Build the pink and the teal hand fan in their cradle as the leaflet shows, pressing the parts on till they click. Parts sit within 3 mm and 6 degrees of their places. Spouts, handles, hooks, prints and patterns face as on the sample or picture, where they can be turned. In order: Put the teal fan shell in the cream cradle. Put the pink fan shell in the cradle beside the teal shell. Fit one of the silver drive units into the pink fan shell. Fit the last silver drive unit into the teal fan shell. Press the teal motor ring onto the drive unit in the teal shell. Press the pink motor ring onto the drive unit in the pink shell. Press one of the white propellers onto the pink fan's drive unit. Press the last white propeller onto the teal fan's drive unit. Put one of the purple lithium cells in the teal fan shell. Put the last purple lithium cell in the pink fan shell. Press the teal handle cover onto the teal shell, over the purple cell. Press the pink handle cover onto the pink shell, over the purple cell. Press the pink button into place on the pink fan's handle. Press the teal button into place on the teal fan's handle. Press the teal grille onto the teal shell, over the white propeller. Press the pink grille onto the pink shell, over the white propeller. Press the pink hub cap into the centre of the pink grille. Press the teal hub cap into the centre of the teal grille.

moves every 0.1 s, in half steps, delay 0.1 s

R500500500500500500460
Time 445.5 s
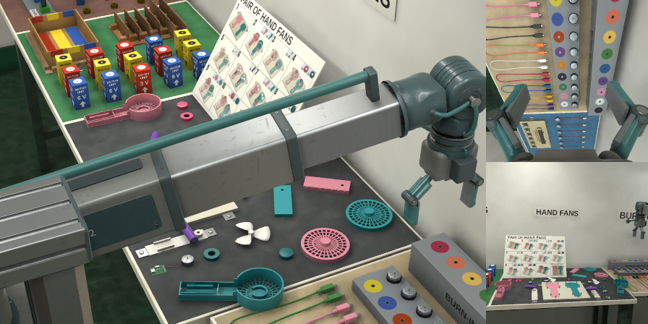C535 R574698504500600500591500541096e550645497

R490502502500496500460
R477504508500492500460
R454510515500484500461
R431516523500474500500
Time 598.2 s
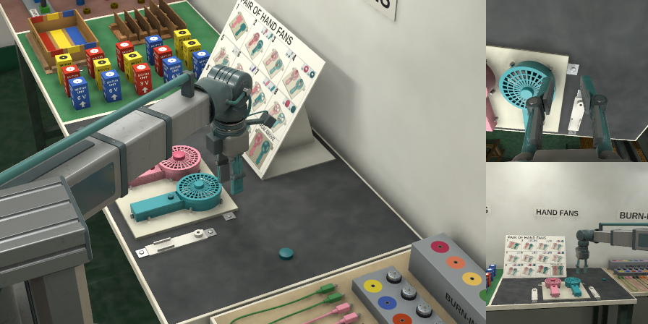C535 R494747587499600500556501417036e480687567

R592502383
R592508383
R587516387
R575534404
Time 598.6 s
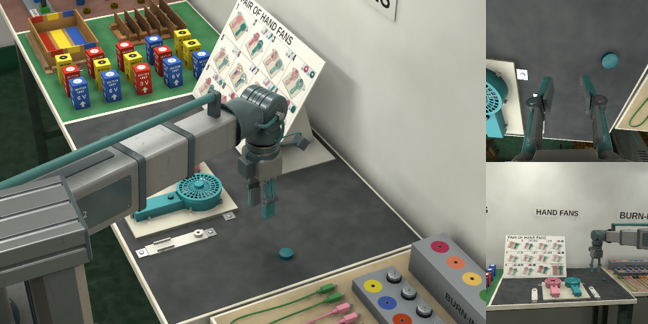C535 R510748567499600500556501417036e492688549

R558550425
R536556455
R520548476
R508532490
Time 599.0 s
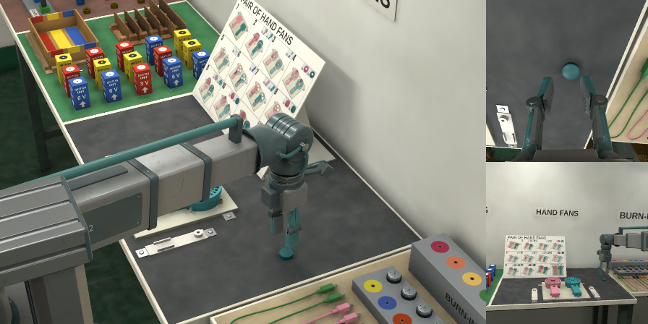C535 R517756557499600500556500417036e499695541

hold
hold
hold
hold
R498508501
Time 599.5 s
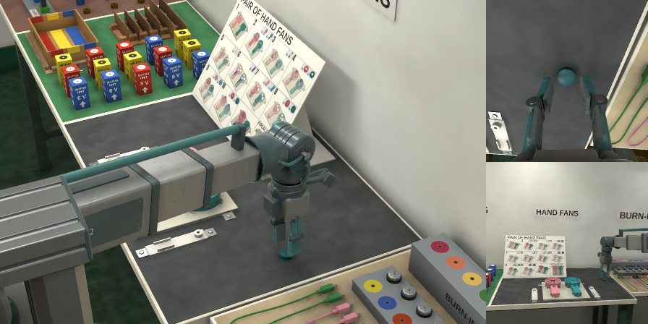C535 R518758557500600500556500417036e499697541

R498514501
R499522503
R501522502
R500518500
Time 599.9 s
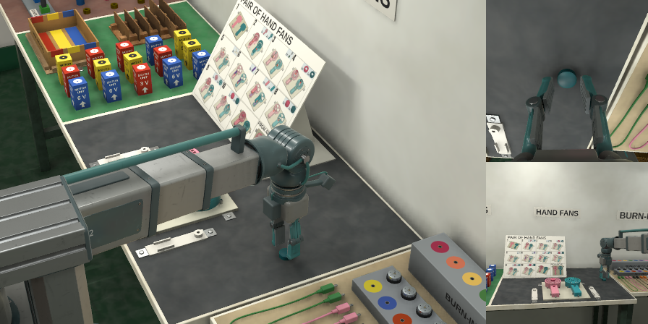C535 R518761557500600500556500417036e499700541

R500514500
R500510500
hold
hold
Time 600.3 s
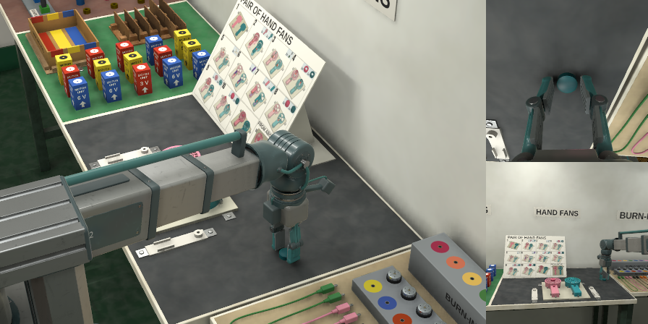C535 R518763557500600500556500417036e499701541

R500500500500500500480
hold
hold
hold
hold
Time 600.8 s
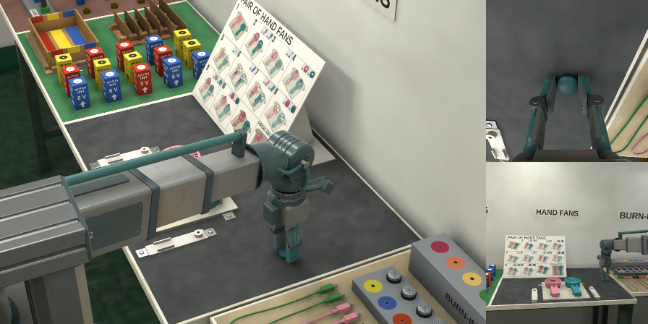C535 R518763557500600500556500417027e499701541

hold
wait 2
R500486500
R497468503
R486444513
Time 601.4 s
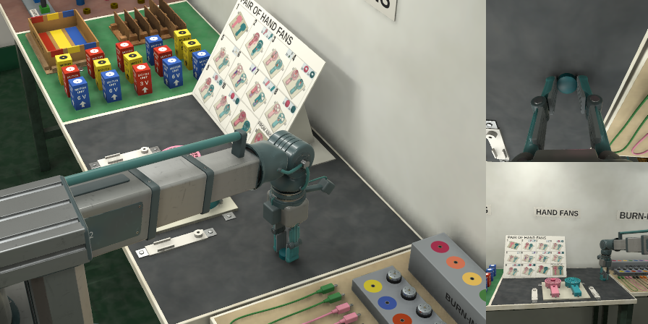C535 R518762557500600500556500417027e499700541

R471430529
R447428553
R426440574
R409460590
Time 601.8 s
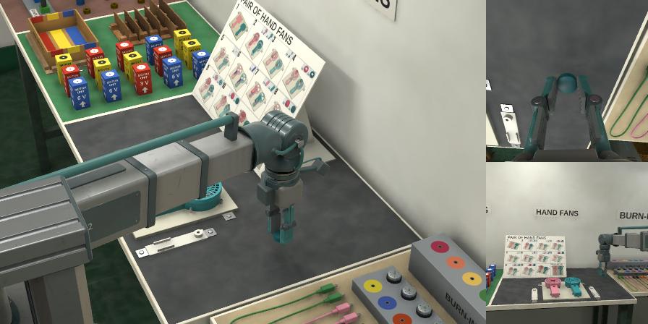C535 R512751563500600500556500417027e492690547

R402480598
R399494601
R398500604
R398500604
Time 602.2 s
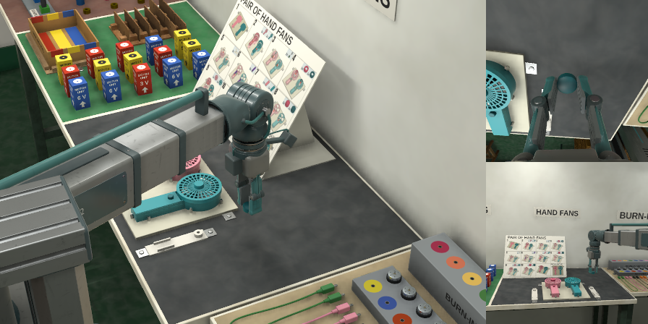C535 R496747579500600499556499417027e478688562

R399500601
R409500590
R421502578
R444510556
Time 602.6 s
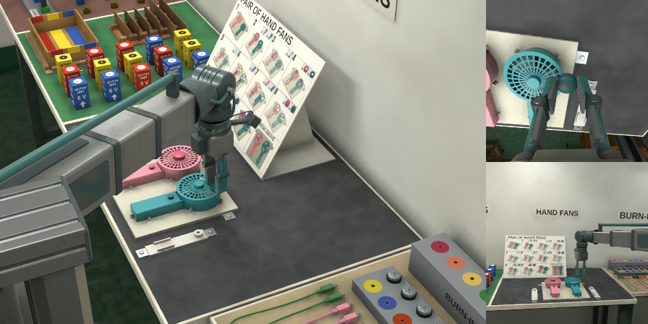C535 R479747596500600499556499417027e465688576

R464516536
R482516517
hold
hold
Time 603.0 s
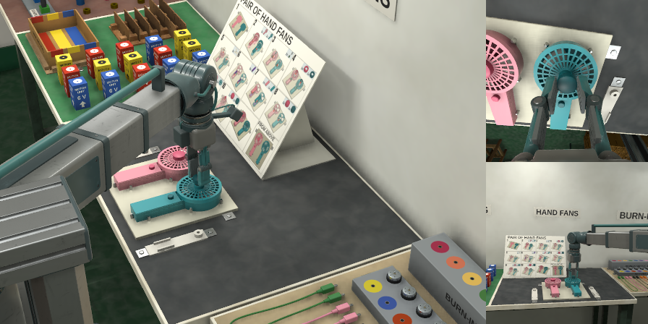C535 R473749602500600500556500417027e462690580

R500500500
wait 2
R502504499
R502508499
R502514499
R500516500
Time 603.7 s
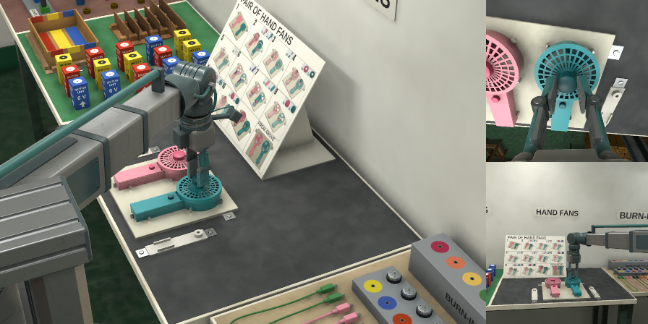C535 R473750602500600500556500417027e462691580

R500518500
R500518500
R500520500
R500522500
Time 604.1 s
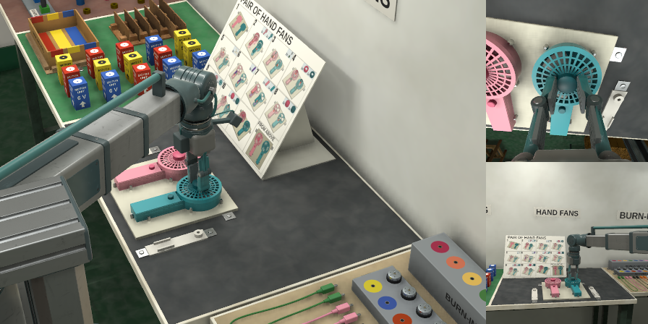C535 R473753602500600500556500417027e462693580

R500522500
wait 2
R500512500
R500502500
R500500500
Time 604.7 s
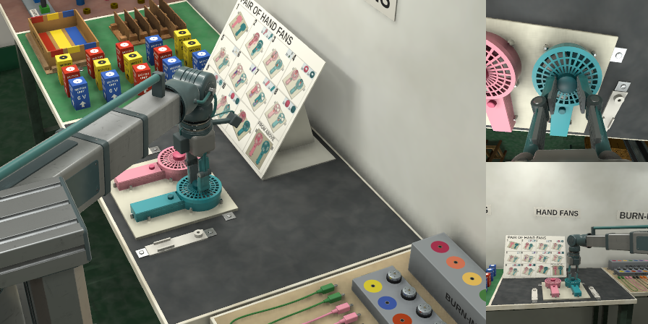C535 R473753602500600500556500417027e462693580

R500500500499500503510
R500500500501500502509
hold
R500500500500500500500
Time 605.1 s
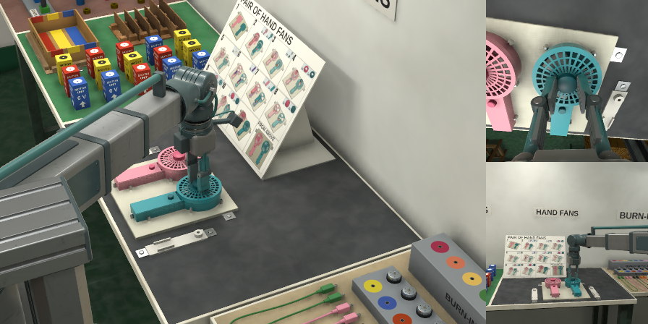C535 R473753602499600500556501417028e462693580

hold
hold
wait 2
R500484500
R500464500
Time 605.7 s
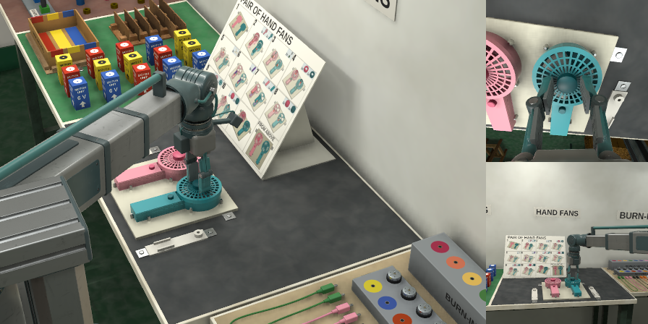C535 R473752602499600500556500417036e462692580

R496438500
R487418500500500500534
R467402500
R445396501499500498500
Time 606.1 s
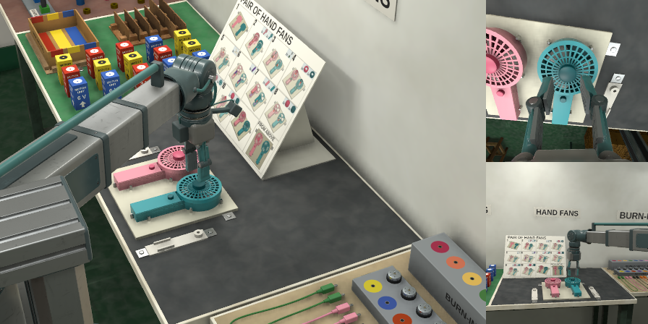C535 R472742602499600500556501417036e460682579

R417404501
R397422501
R391446502
R397464501
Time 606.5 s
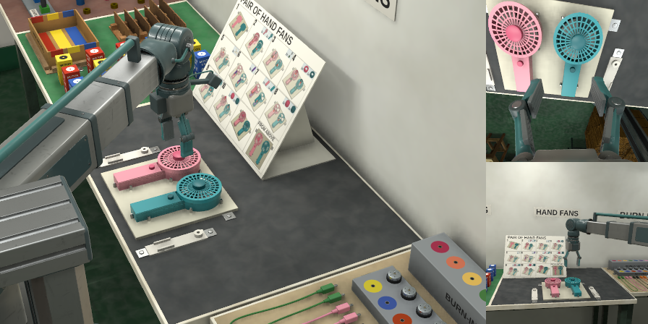C535 R458726602500600500556500417070e446669579

R417480501
R436490501
R461496500
hold
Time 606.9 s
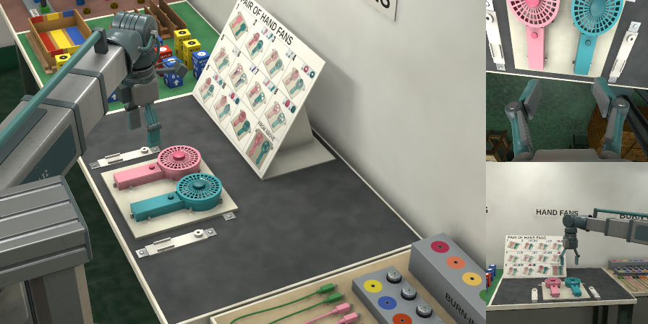C535 R444723602500600500556500417070e436667578

hold
hold
hold
hold
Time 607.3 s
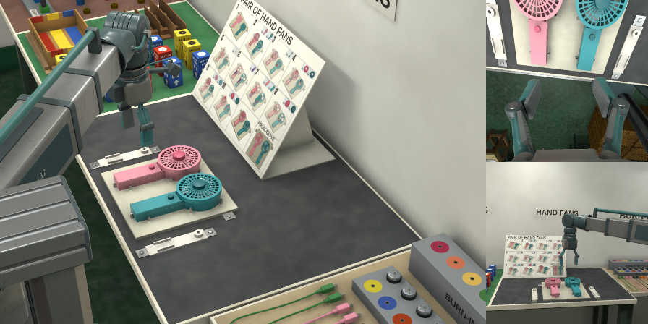C535 R443722602500600500556500417070e435667578

hold
hold
hold
hold
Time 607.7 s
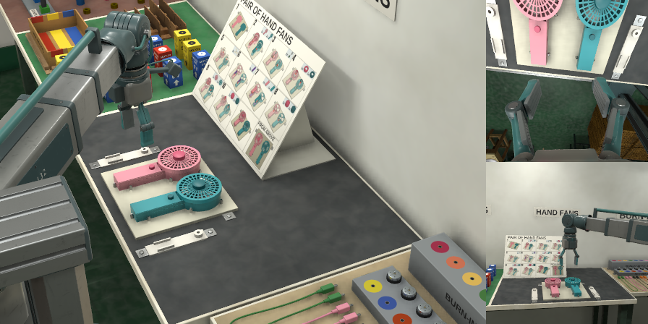C535 R443722602500600500556500417070e435667578

hold
hold
hold
hold
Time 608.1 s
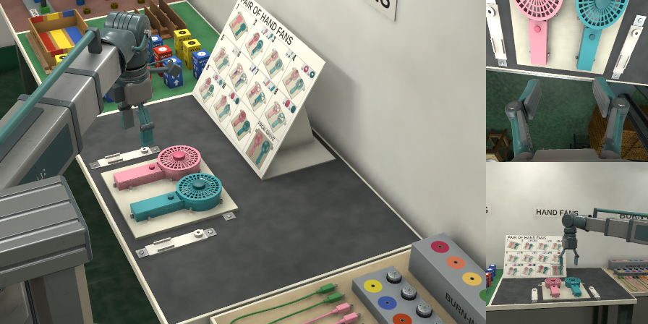C535 R443722602500600500556500417070e435667578

done
